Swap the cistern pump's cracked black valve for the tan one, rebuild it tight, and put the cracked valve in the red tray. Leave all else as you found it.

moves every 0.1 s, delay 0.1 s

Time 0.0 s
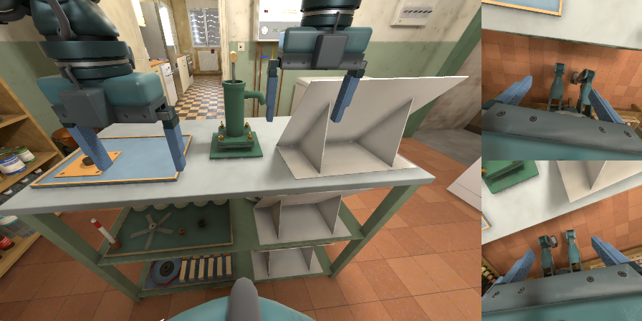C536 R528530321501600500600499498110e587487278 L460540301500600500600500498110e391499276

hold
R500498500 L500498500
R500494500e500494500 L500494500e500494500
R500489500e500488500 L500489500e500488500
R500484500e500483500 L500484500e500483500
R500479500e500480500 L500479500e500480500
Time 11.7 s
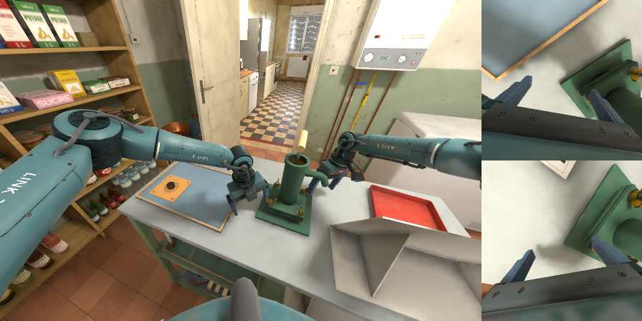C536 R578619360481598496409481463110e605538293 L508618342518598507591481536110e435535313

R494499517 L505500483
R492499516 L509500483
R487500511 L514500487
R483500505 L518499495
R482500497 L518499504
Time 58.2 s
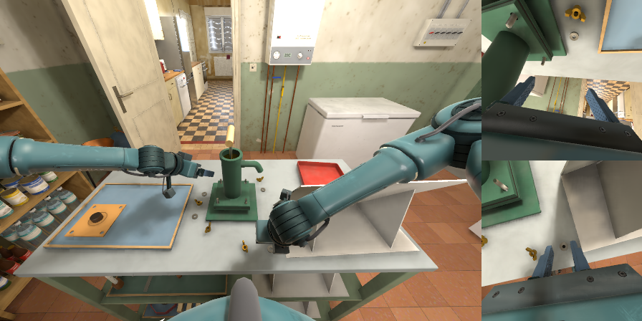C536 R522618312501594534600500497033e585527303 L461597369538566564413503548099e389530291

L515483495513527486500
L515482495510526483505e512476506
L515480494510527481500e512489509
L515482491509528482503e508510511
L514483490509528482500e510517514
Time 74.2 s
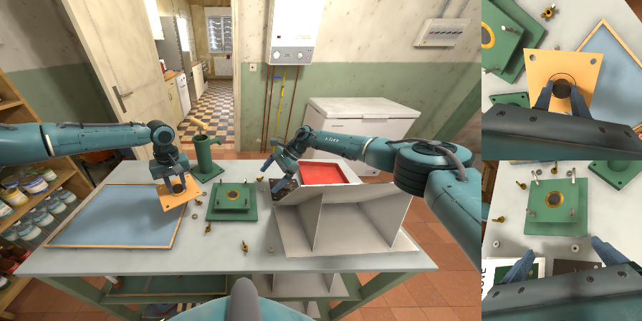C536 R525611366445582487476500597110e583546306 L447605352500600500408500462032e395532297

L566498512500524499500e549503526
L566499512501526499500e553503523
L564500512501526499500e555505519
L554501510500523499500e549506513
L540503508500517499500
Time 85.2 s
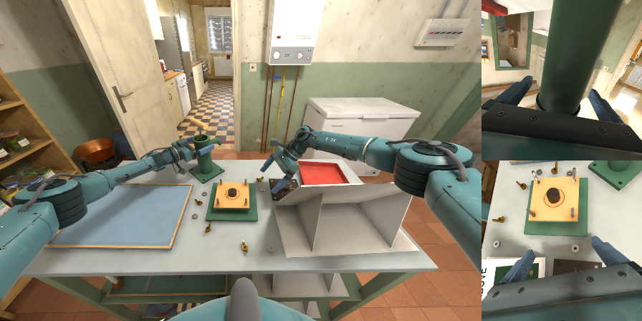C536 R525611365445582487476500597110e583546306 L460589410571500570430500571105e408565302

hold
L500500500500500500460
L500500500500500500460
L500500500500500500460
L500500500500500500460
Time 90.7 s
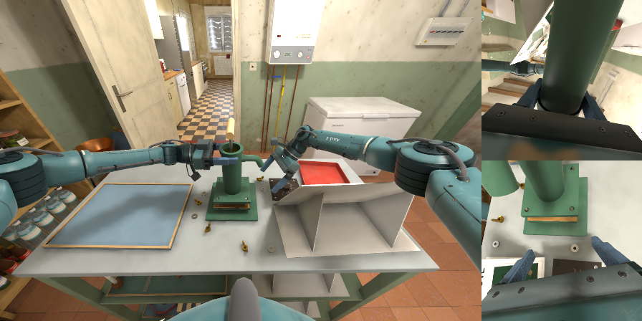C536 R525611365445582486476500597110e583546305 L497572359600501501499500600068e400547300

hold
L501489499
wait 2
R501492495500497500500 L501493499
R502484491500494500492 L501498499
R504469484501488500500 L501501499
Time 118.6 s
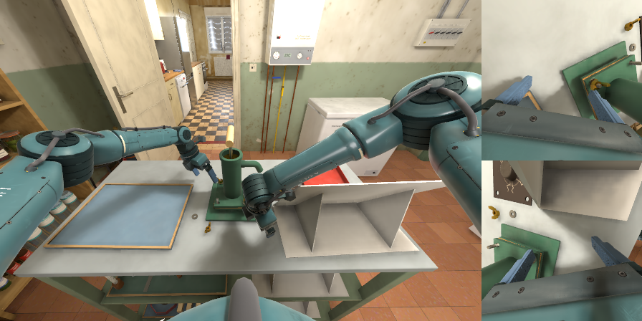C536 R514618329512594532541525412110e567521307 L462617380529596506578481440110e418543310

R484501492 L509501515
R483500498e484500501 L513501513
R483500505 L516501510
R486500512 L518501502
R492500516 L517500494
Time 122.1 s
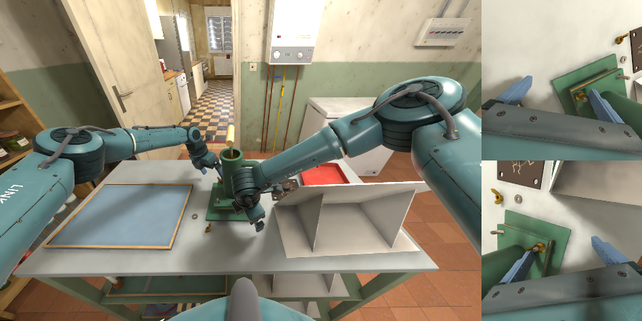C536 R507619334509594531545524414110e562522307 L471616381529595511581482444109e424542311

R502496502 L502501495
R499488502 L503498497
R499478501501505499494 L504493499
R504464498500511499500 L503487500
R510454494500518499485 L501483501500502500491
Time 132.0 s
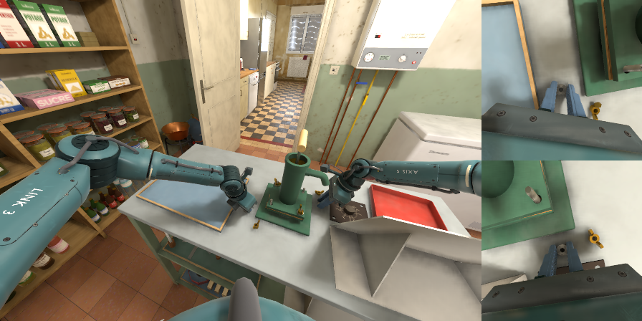C536 R577631353468594514540500592020e614540284 L505630350524594525571500430019e428546312

R496464502500484500500e501492498 L503472500
R493464503500474500500 L507469499
R488467505500468500500 L512467499
R484470506500466500500 L515466498
R478478506499466499500 L522473497e516484501
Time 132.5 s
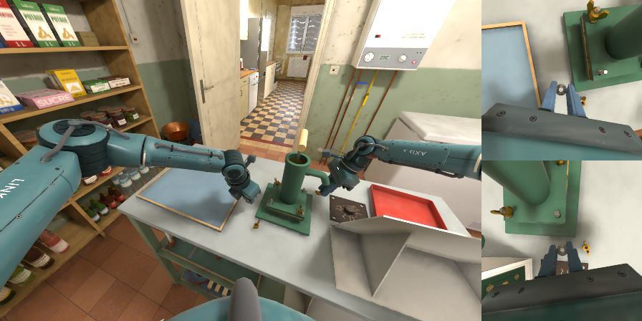C536 R574613354465594502506500600019e613536285 L508615349525594525571500430019e428538312

R473485505500465499500 L529481496
R473493502500466500500 L534489496
R476498499500468500500 L534495495
R481502498500474500500 L527499496500500500500
R487504498500481500500 L516502498
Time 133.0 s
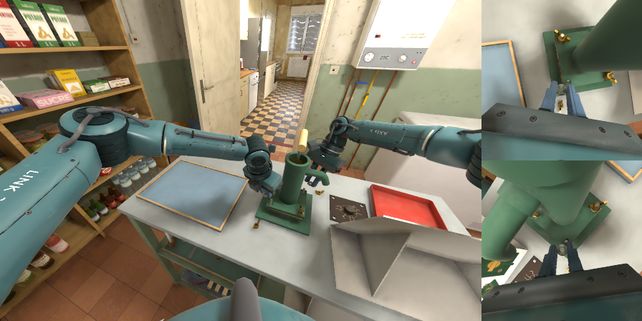C536 R562606356471594481445500584019e599536297 L523605347524594525571500430019e441534313

R493503499500490500500 L507502499
hold
hold
L500500500
R500501500 L500501500
R502505501 L499506500
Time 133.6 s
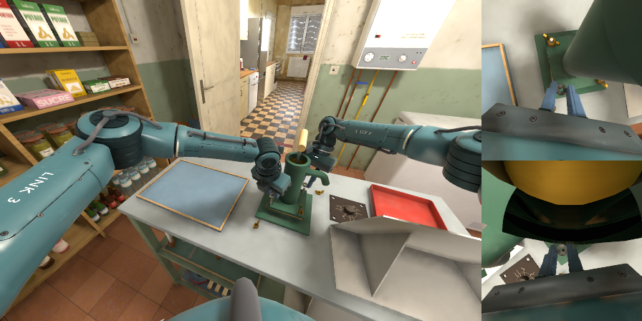C536 R558607355475594476431500573019e595537299 L528606346524594525571500430019e445535313

R504510503 L498510500
R503510503 L499510500
R501508501 L499508500
R500505500 L500506500
R500504500 L500504500
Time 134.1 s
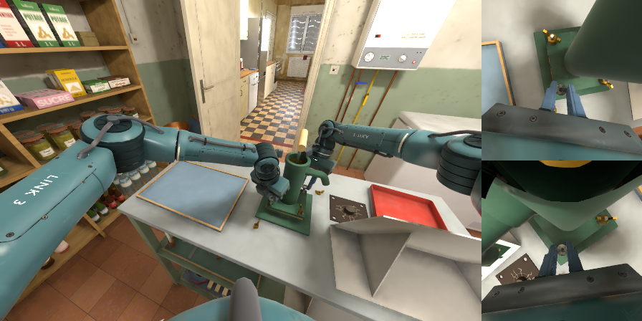C536 R559611356475594476432500573019e594540300 L527610346524594525571500430019e445537313

R500504500 L500503500
R500504500 L500503500e502498500
hold
R500500500501499500500
hold
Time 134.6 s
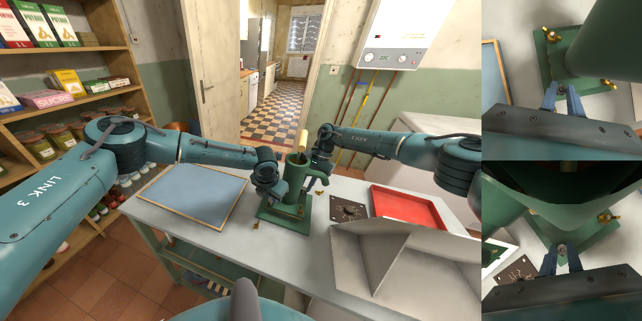C536 R559613356475594476432500573019e594541300 L527612347524594525571500430019e445538313

R501500500500500500500
hold
R500500500
R500500500 L500501500
R500505500 L500506500
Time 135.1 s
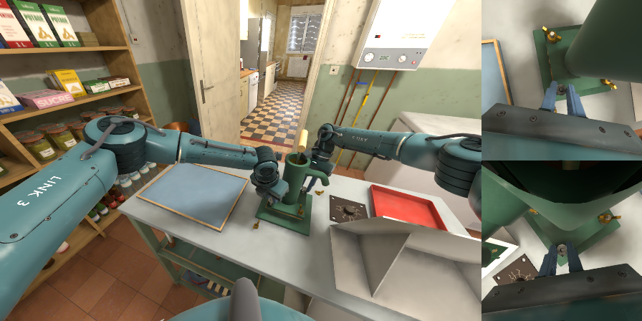C536 R559613356475594476431500573019e594541300 L527612347524594525571500430019e445538313

R500511500 L500511499
R500512500 L500511500
R500508500500500500514 L500508500500500500514
hold
L500501500
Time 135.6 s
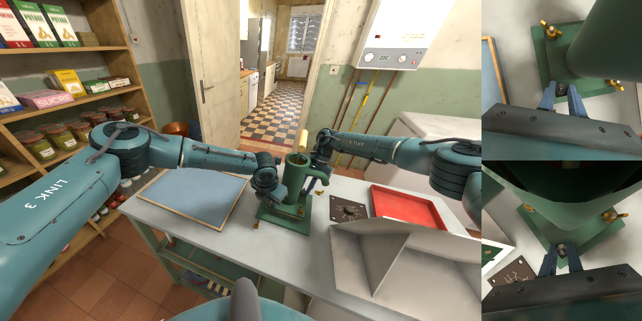C536 R559618356475594476431500572024e594543301 L527617347524594525571500430028e446540313

hold
R500498500 L500498500
R501487500 L500488500
R503476501500502500500 L499478499
R510476505500510500500 L494477493
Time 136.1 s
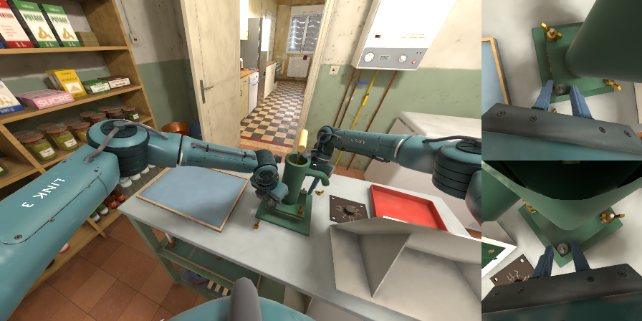C536 R559614356475594477431500573033e594542300 L527613347524594525571500430033e445539313

R518485509500518500500 L487484486499499500500
R526496512500523500500 L481494481499498500500e480486498
R532503515500526500503 L477503477500498500503
R533511515500527500500 L478513477500498500500
R531519515500527500500e504509498 L482522481
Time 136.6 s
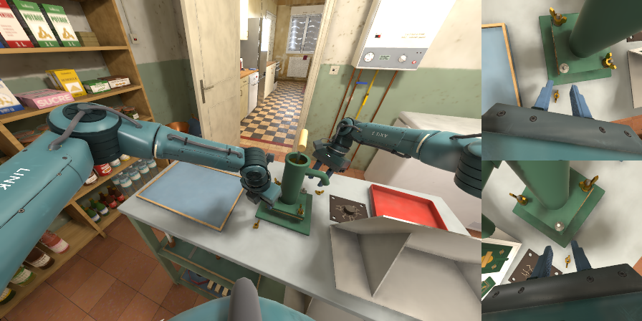C536 R572609362468594488464500593036e599539297 L518609337524594525573500432036e437532312

R524530512500526500500 L488530486500499501500
R518535510500524500500 L491532490500498501500
R511525505500515500500 L495522494
R503508502501505500500
hold
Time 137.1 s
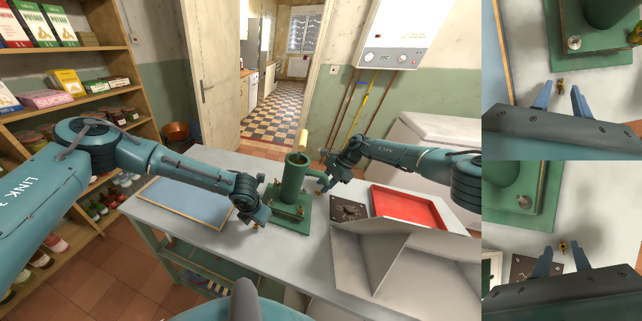C536 R582623367466594500501500600036e601547296 L513622332522594526575500434036e433538312

hold
hold
Re498495502
Re496491504
Re495489504 L500500499
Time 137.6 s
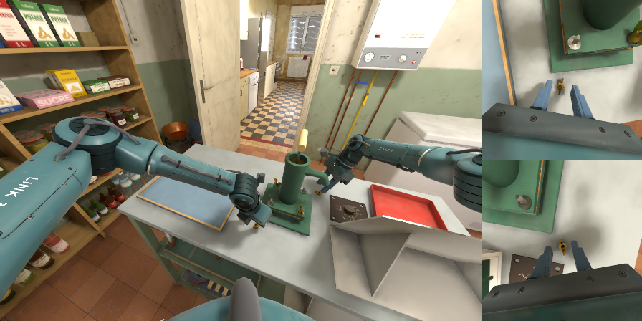C536 R582623367466594501501500600036e601545296 L513621332522594526575500434036e433538313

Re493490505
Re493490504 Le499500500
R500500500e493491505
R500499501e494493504
hold
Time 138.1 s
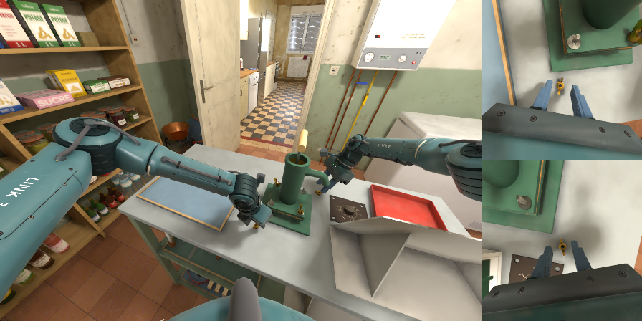C536 R582623367466594500501500600036e598541298 L513622332522594526575500434036e433538313

hold
hold
R501510499500501500500 L500510500
R501519499500502500500e502516499 L500519500e503508501
R501520500e501518499 L500520500
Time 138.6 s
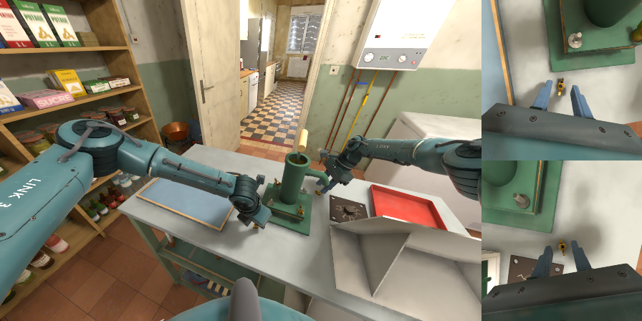C536 R582625367466594501502500600036e597541299 L513625332522594526575500433036e433539313

R501515500500501500494e500514499 L500514500500500500494
R500507500 L500507500
R500502499500500500478 L500503500500500500478
hold
hold
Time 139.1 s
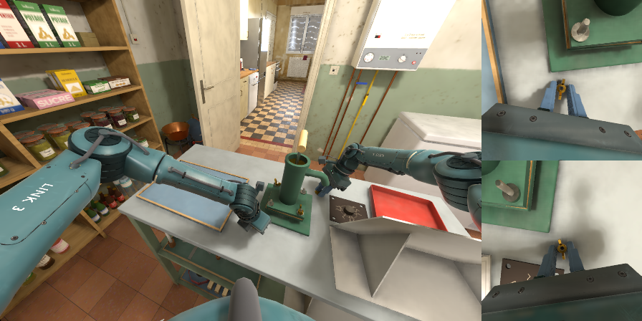C536 R582631367466594501503500600017e597547298 L513630332523594526575500433017e435543313

hold
R500498500 L500497500
R499486500500499500500 L500488500
R497472499500496500500e510488494 L500477501e499494500
R491460495500488500500e509485494 L503468504e497482499
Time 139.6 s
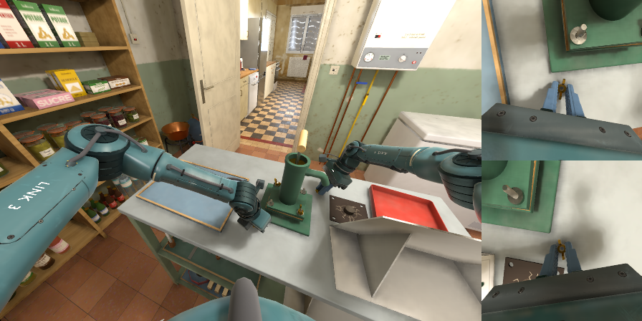C536 R582627367466594501502500600016e598545298 L513627332522594526575501433016e434541313

R484457492500481500500 L506464508500501500500e499475498
R474463488500474500500 L511464512500502500500e503478498
R467474485499471500500 L514469516500502500500e507486499
R464485484499469500500 L521478523500502500500
R466493485500468500500 L525488527500502500500
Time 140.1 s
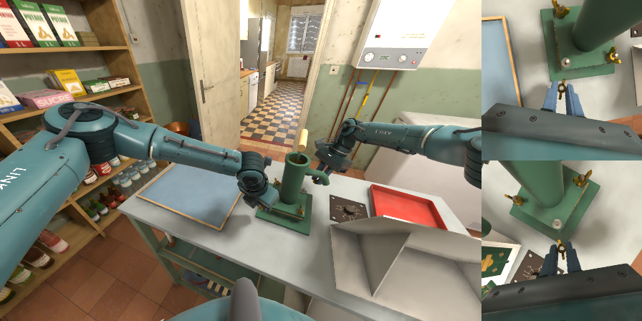C536 R570608361469594487460500592016e599536297 L518608338523594525573500432016e435532312

R475500488500474500500 L521497522500502500500
R483502492500482500500 L514501515
R491502496499491500500 L506502507
hold
hold
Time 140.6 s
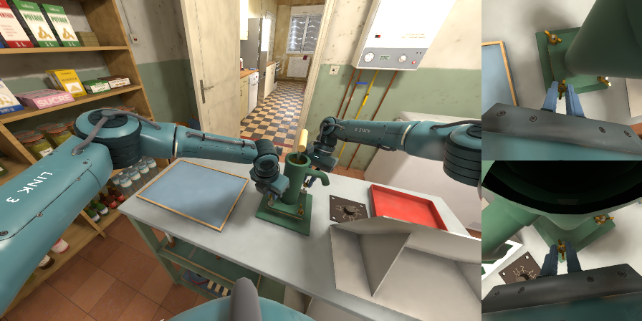C536 R559608356475594476431500572016e593535300 L526607346524594525571500430016e444534313

hold
hold
R500506500 L501505500
R500510500 L501510499
R500510500 L501509499
R500506501 L500506500
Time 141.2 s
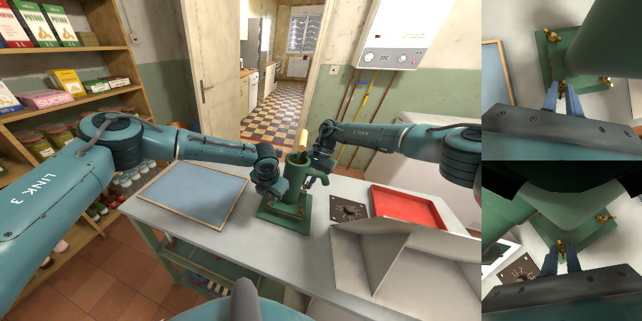C536 R559611356475594476431500573016e593536301 L526610346524594525572500430016e444536313

R501503501501500500500 L499504500
R501502501 L498502499
R500501501 L500500498
R498500501 L501500498
R497500500 L502501499
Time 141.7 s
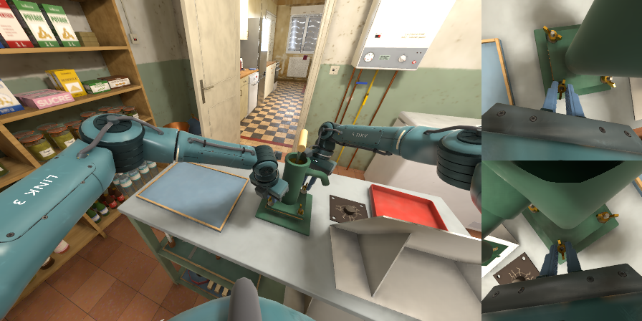C536 R559612357475594477431500573016e593537301 L526611346524594525572501430016e444537313

R497500499 L503501500
R498500497 L501501502
R499500497 L500500502
R501500498 L498500501500501499500
R502501499
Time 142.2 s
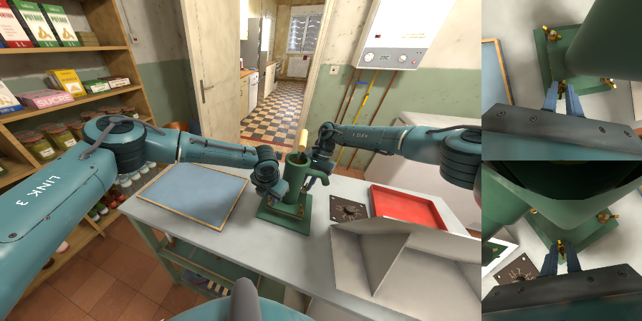C536 R559612356475594477431499573016e593537300 L527612346524594524571500430016e445537313

R500501500 L499500500
R499501500 L500500499
L501500499
R499500500
hold
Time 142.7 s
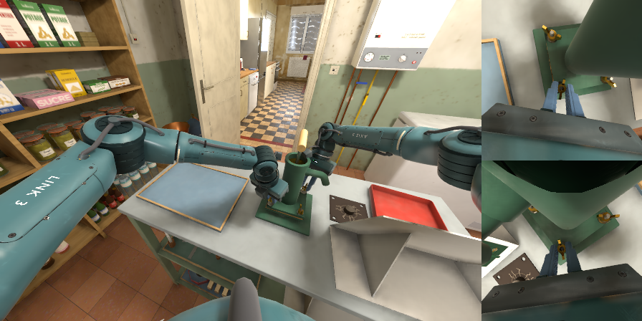C536 R559613357475594477431500573016e593537301 L527612346524594524571500430016e445537313

L500500500
hold
R500503500 L500503500
R500506500 L500506500
R500506500 L500506500e502501500
R500505500500500500520 L500505499500500500520e502500500
Le501499500
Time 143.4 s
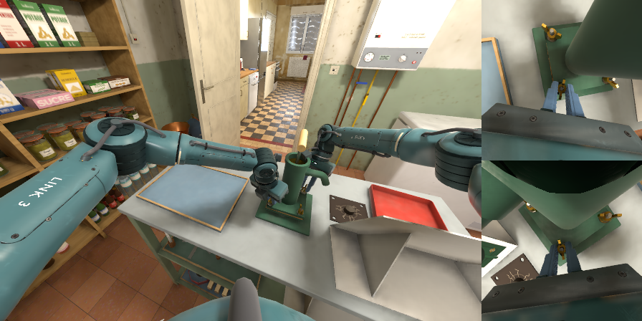C536 R559614357475594477431500573016e593538301 L527613346524594524571500430016e445538313

hold
hold
R501498500 L500498500500499500500
R502487501501497500500 L498487500499498500500
R505477503502494500516 L494477499498495500516
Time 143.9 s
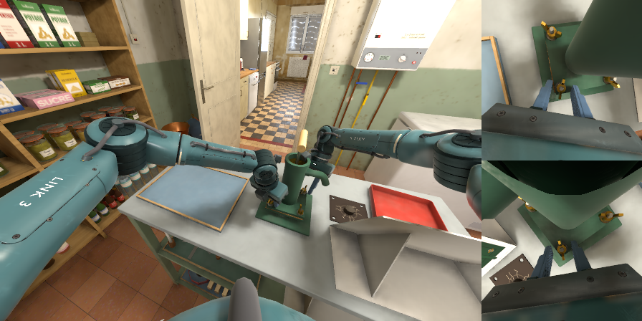C536 R559615357475594477431500573036e593538301 L527614346524594525571500430036e445538313

R511482508505486500500 L486482496495486500500
R518493513508477499527 L479493492492478500526
R523500516510472499500 L474500491490473500500e486493499
R524502516511470499524 L473502491489471500522e487494499
R522503511512470500500 L476503493489471499500e487498499
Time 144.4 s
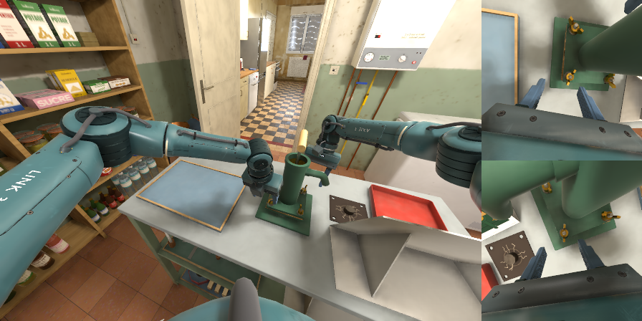C536 R567608362482597481412493547066e592536301 L518608343518596520589493455066e439533312

R518504506511470502520 L480504495490471498520
R516504499510470504500 L485505498490471497500
R514505494510470505520 L490505501491471495521
R513505491510470506500 L491505502491471494500
R511505491509472505500 L492505502492473495500e491503499
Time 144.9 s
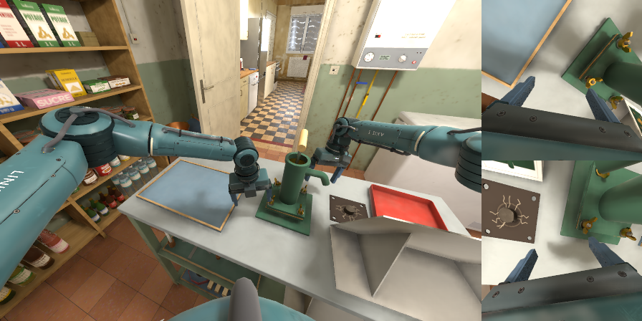C536 R576610363485599492402484491104e600537297 L508609341515598511598484510104e432534312

R506503495506483503500 L495503501495483497500
R502501499502494501500
R500500500 L500500500
hold
R499500499 L501501501
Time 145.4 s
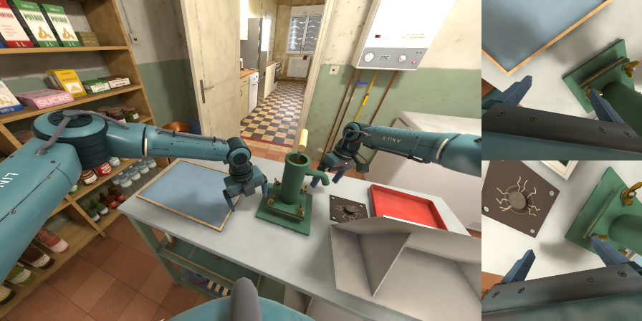C536 R580611361482598496409482463110e605538292 L506611342518598507591481536110e430534312

R496502494e502495498 L505502506
R492504490 L508504510
R493507492 L508507508
R497510496 L504510504
R499512499 L502512501500500500500
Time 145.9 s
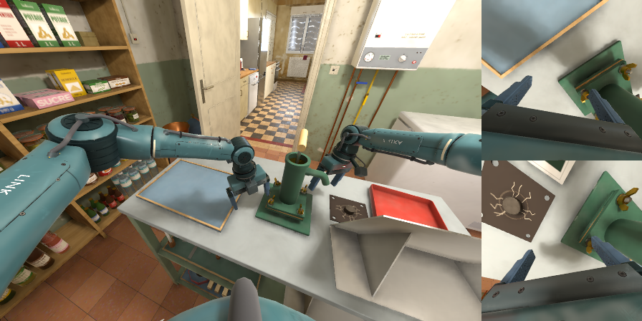C536 R577613358482598496409482463110e606536291 L509612345518598507591481536110e433536313

R498512500 L502512500
R492507499 L508508501
R486502498 L514503502
R484500503 L516500497
R486500510 L513499490
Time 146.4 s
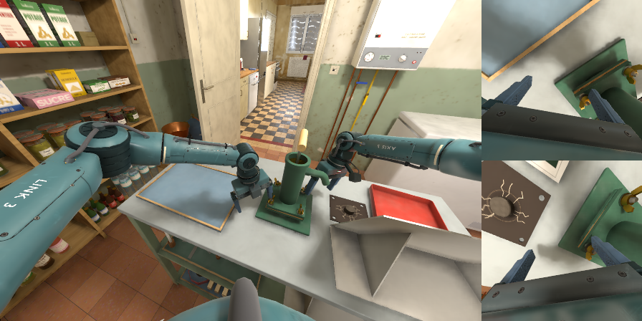C536 R574617357482598496409482464110e606538292 L513617345518598507591481536110e437540313

R489500514 L511500486
R492500516 L508500483e503495500
R498499517 L503500481e500494500
R503499517 L497500482e492493499
R511500513 L489500487
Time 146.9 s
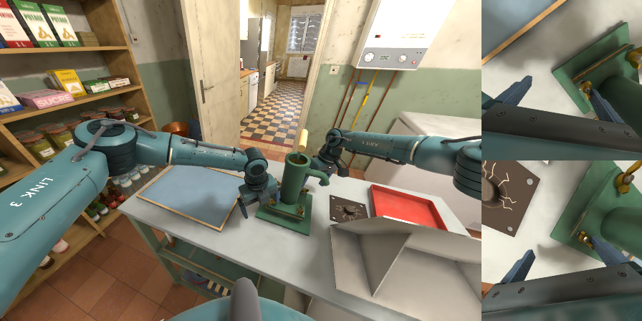C536 R569618364482598496409481463110e598540298 L517617339517598508591481536110e440539313

R516500508 L484500492
R519501500 L482500500
R517501492 L484500508
R512501487 L488500513
R508500485 L492500515
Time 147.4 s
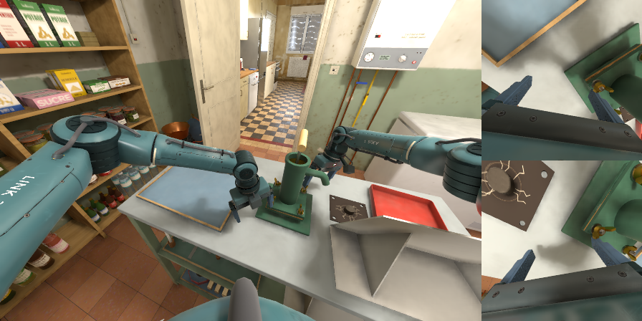C536 R576618367481598496409481464110e598542298 L510617336518598507592481535110e433537313

R504500482 L495500518
R499500482 L500500519
R491500485 L509500515
R485500490 L516500510
R482500498 L518500502e516501501
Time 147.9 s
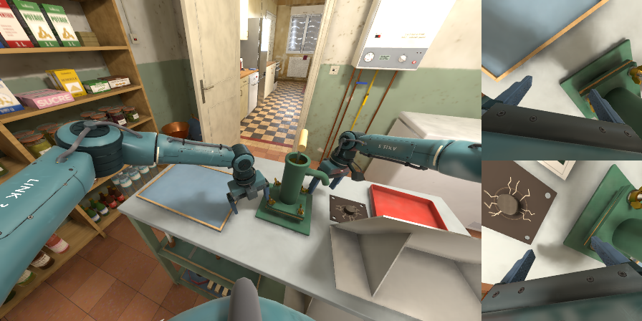C536 R577618359482598497408482464110e606539292 L509617344518598507592481535109e434540313

R482500505 L517500495e516496501
R485500512 L514500488e509496500
R489500517 L510500485
R494500518 L506500481
R499499518 L502500480
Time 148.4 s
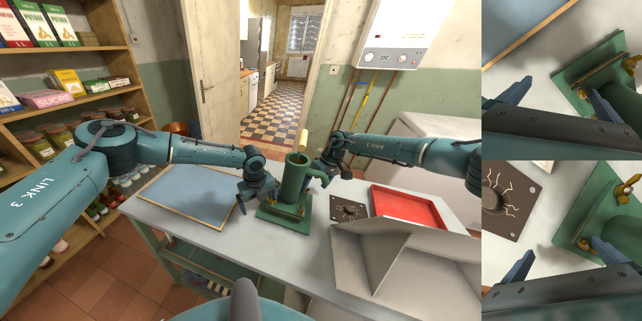C536 R569618361482598496409482463110e601540296 L516617342517598508591481536110e440539313

R507500515 L494501483
R513500512 L487501489
R517500505 L483501496
R518500497 L482500503
R515501491 L485500510
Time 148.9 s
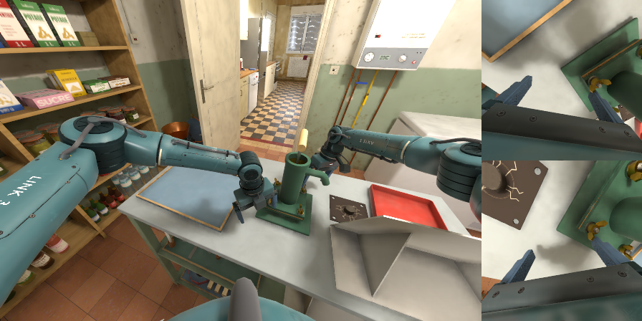C536 R573618368481598496409481463110e596543299 L513617335518598507591480536110e435537313

R510501486 L490500514
R507500483 L494500517e500500500
R504501482 L496500519e502499500
R495500484 L504500517
R488500486 L512501513
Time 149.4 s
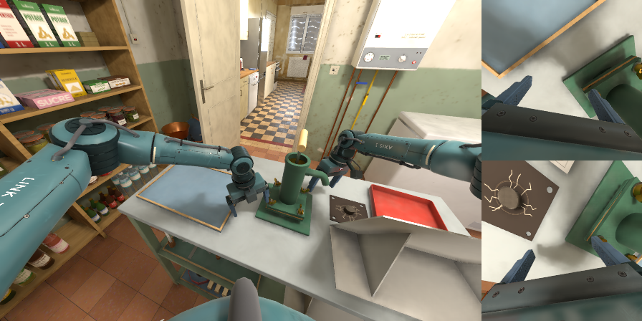C536 R578618361482598497408482464110e604541293 L508617342518598507592481535110e432538313

R483500493 L517500506
R481501500 L518500500
R483500508 L516500492
R488499514 L512500486
R491499517 L508500483
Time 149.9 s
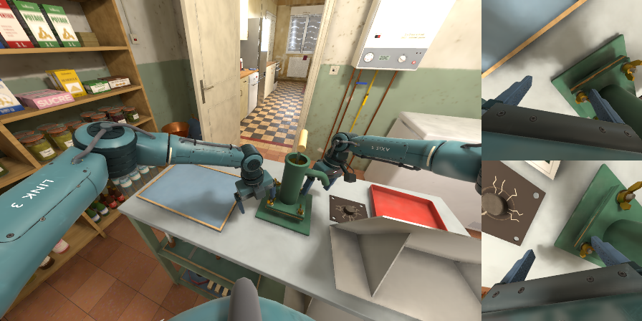C536 R571618359482598496409482463110e604540294 L515618344517598507591481536110e440540313

R495499518 L505500481
R502500517 L498500482
R508500514 L492500486
R508501509 L492500491e492494499
Re498499501
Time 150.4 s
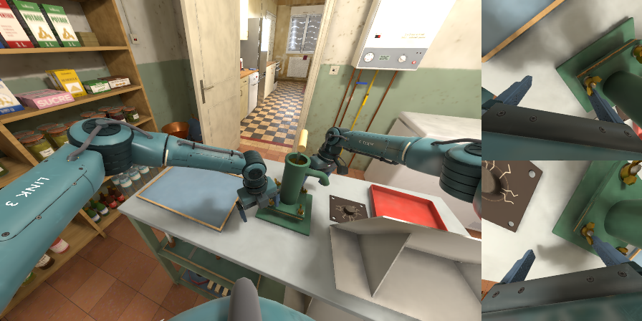C536 R570618367481598495409481463110e596543299 L516617336518598508591480536110e438538313

hold
hold
R508500500 L492501501
R516500498 L485501502
R517500493 L484501507
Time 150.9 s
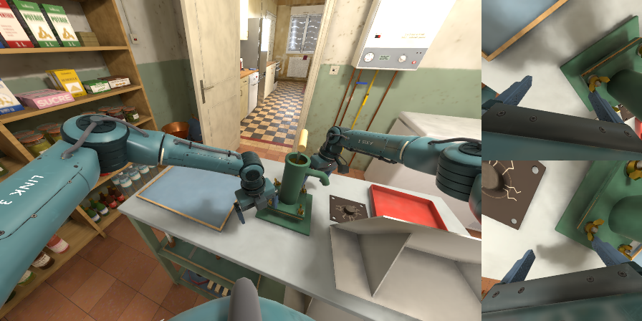C536 R572618368481598496409481464110e596543299 L514617335518598507591481535110e436537313

R512500488 L489500512
R508500485 L492500516
R506501483 L494500518
R499501483 L500500518
R492500485 L508500515
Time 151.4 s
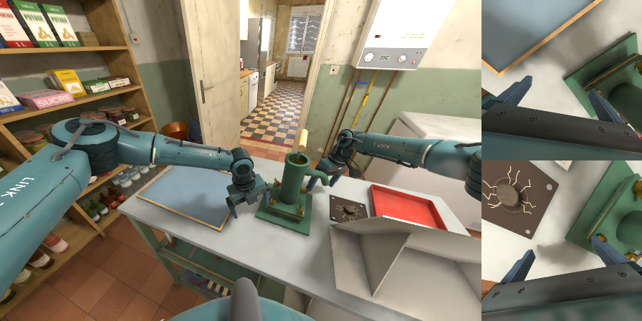C536 R578618362482598497408482464110e604541294 L508618341518598507592481535110e432538313

R488500490 L512500509
R487500496 L513500504
R486500501 L514499499
R486500504 L513499495
R489499508 L511500492
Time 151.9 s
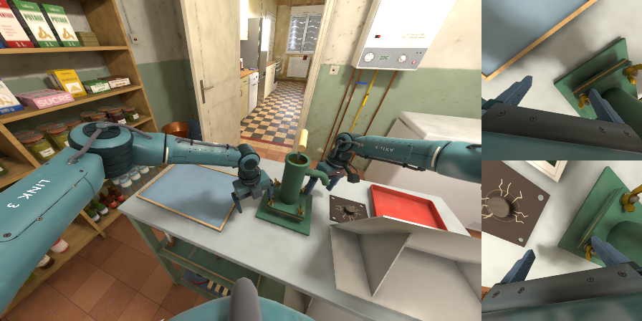C536 R573618358482598496409482464110e605540293 L513618345517598507591481536109e438540313

R490499510 L511500490
R492498510 L509500490
hold
R493498508
hold
